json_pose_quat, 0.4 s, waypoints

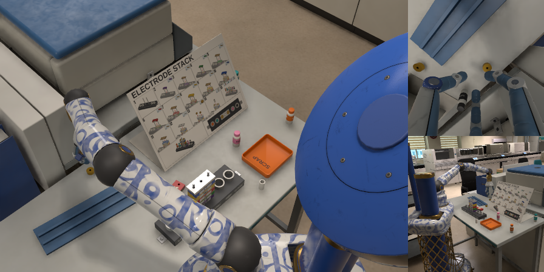R 449 -449 939, -2 1 -100, 77 -64 -2, 38, tips 0 -27 146, 24 13 147, -23 13 147. Base. Camera 173 466 2111, -5 -64 -77, -100 8 0
{"arm": {"position": [0.449, -0.449, 0.939], "rotation": [0.007, -0.906, -0.423, 0.006], "gripper": 0.038, "thumb": [0.000, -0.027, 0.146], "index": [0.024, 0.013, 0.147], "middle": [-0.023, 0.013, 0.147]}, "base": [0.000, 0.000, 0.000]}

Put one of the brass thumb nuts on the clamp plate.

{"arm": {"position": [0.478, -0.462, 0.914], "rotation": [-0.001, -0.904, -0.428, 0.001], "thumb": [0.000, -0.027, 0.147], "middle": [-0.024, 0.013, 0.147]}}
